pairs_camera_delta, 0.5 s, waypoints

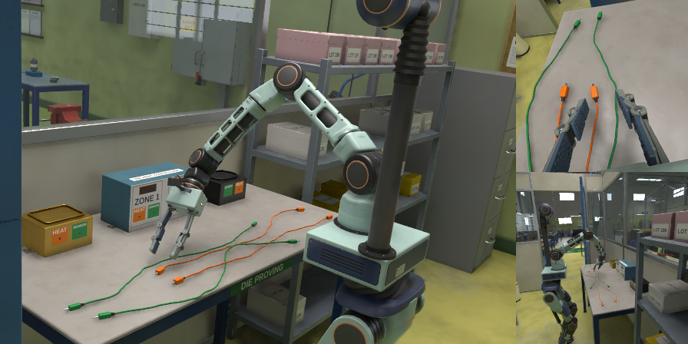R -255 210 1561, -34 85 -41, -92 -20 34, 52. Base. Camera 1515, 11 -96 -27

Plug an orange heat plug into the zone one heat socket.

position x=-1 y=+35 z=-28 grip=-16 | base forward=+0 left=+0 turn_left=+0.0
